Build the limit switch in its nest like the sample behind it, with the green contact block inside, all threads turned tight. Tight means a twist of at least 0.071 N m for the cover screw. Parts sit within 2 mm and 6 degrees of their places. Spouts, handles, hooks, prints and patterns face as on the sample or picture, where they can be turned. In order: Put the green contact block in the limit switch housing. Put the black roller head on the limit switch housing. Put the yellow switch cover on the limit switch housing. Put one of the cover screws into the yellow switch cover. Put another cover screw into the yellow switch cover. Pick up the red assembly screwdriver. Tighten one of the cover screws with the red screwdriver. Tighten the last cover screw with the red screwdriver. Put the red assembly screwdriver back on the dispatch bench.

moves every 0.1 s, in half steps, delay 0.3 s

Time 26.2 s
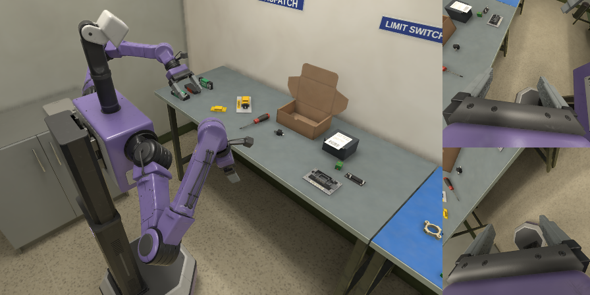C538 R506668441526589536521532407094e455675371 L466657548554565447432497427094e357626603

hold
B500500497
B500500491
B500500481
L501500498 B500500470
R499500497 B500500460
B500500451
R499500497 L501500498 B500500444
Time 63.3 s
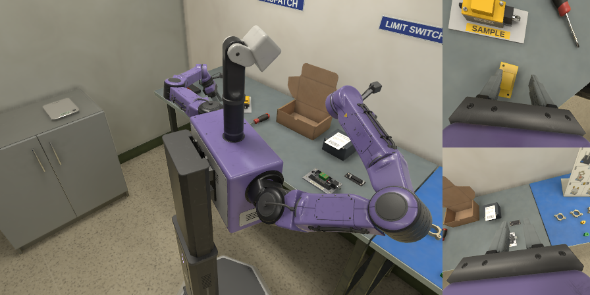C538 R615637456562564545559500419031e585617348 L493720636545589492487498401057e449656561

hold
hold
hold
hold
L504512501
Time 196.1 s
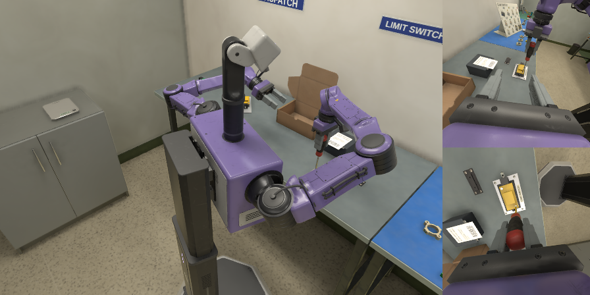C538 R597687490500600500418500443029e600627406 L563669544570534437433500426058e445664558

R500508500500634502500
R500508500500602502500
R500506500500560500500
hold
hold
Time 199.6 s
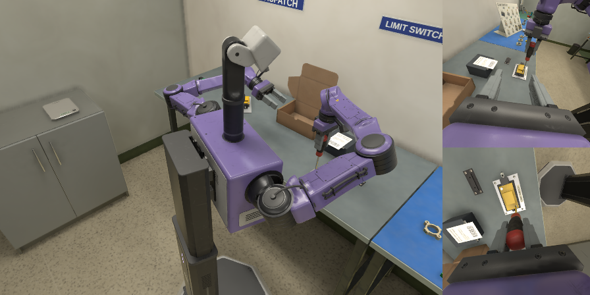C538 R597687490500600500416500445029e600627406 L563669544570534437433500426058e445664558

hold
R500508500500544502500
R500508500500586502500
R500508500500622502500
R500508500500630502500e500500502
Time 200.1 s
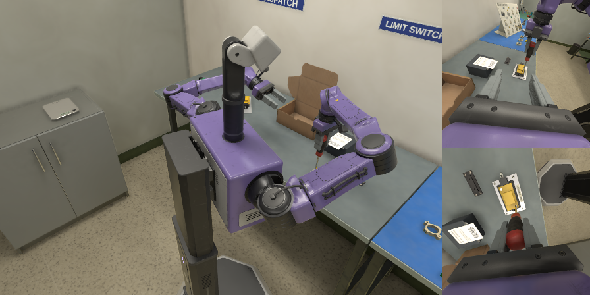C538 R597687490500600500416501446029e600627406 L563669544570534437433500426058e445664558

R500508500500598502500e500500502
R500506500500558500500e500500502
hold
hold
hold
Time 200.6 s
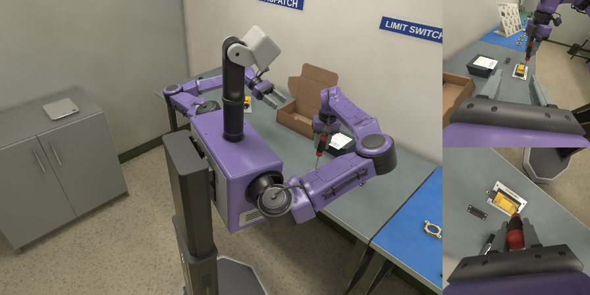C538 R597687490500600500401500516029e600627406 L563669544570534437433500426058e445664558

hold
R500498500
R500488500500494500500
R500486500500460500500
R500488498500420500500
R500494498498388500500
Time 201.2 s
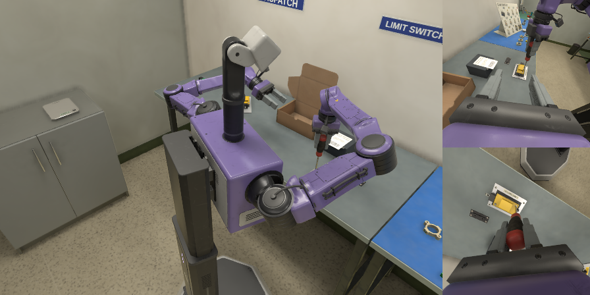C538 R596687490500600500402500519029e600627406 L564669544570534437433500426058e445664558

R502498498498372500500
R502500500500366500500
R502500500500364500500
R502500500500364500500
R502498498500364500500
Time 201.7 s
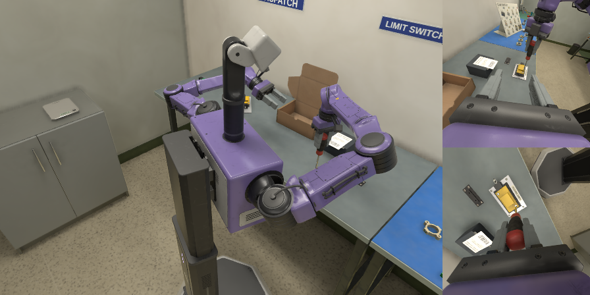C538 R597686490500600500412500453029e599625406 L564669544570534437433500426058e445664558

R502500500500364500500
R502500500500364500500
R502500500500364498500
R500498500500364498500
R500498500500364500500
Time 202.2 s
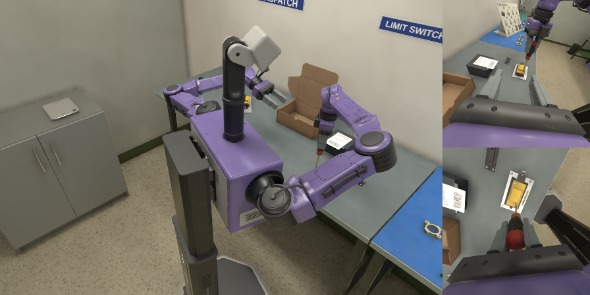C538 R597686490500600500485500401029e599625407 L564669544570534437433500426058e445664558

R500498500500364500500
R500500502500362500500
R500500502500362500500
R500500502500364500500
R500500502500370500500
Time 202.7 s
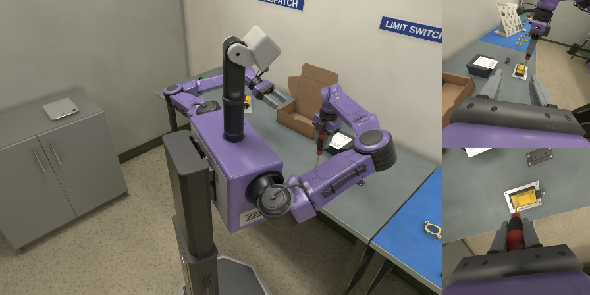C538 R597686490500600500563500423029e598624407 L564669544570534437433500426058e445664558

R500510500500406500500
R500518500500452500500
R500518498500522500500
R500512498500580500500
R500510498500620500500
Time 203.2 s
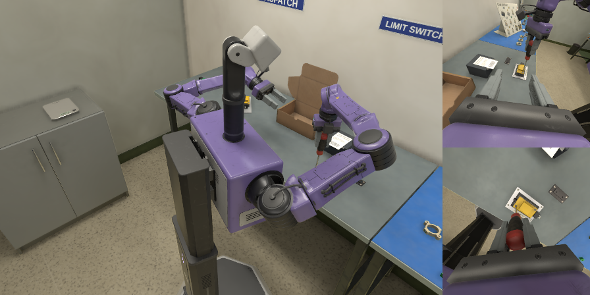C538 R597687491500600500600500497029e598624407 L564669544570534437433500426058e445664558

R500508498500638500500
R500508498500644502500
R500508498500646502500
R500508498500646502500
R500508498500646500500
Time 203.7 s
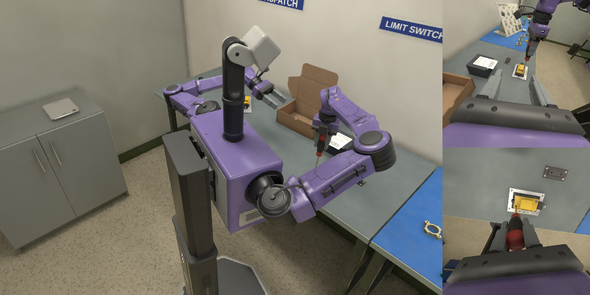C538 R597687490500600500575500433029e599625407 L563669544570534437433500426058e445664558

R500508498500648500500
R500508498500648500500
R500508498500648500500
R500508498500640502500
R500508500500604500500
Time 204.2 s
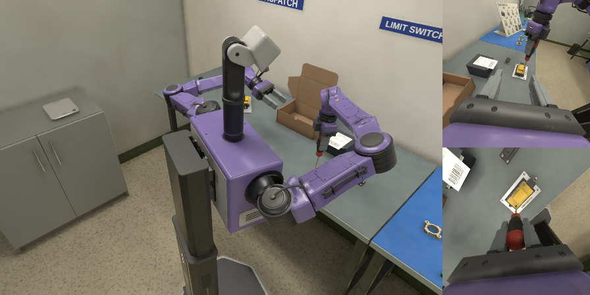C538 R597687490500600500486500401029e599626407 L563669544570534437433500426058e445664558

hold
hold
hold
hold
hold
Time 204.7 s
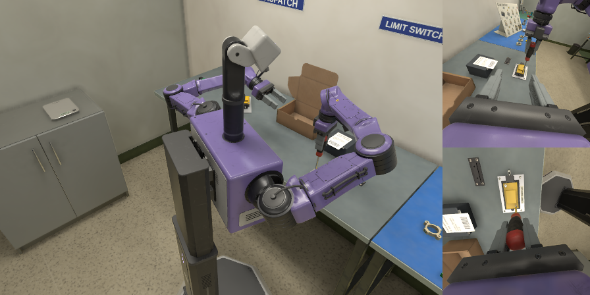C538 R597687490500600500429500429029e600627406 L563669544570534437433500426058e445664558

R500506498500538500500
R500506500500574500500e500500500
R500506500500604500500
R500506500500616502500
R500506500500620502500
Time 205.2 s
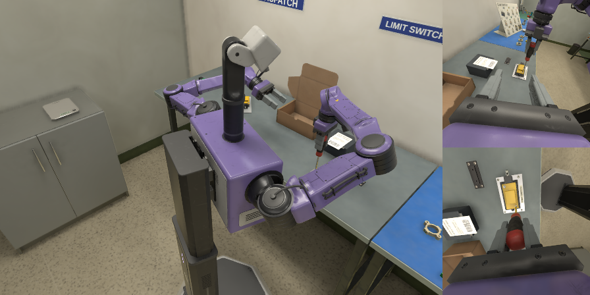C538 R597687490500600500419500441029e600627406 L563669544570534437433500426058e445664558

R500506500500614500500
R500506500500584500500
R500506500500550500500
hold
hold
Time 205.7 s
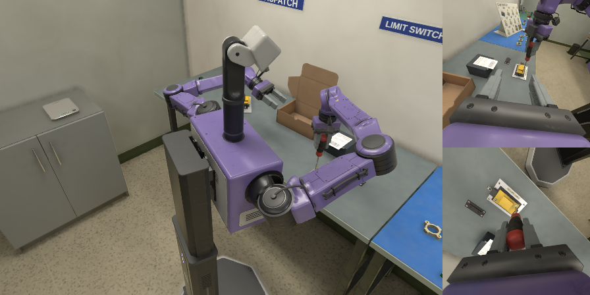C538 R597687490500600500400500506029e600627406 L563669544570534437433500426058e445664558

hold
hold
R500496500
R500488498500494500500
R500486498500460500500
R500488498500418500500
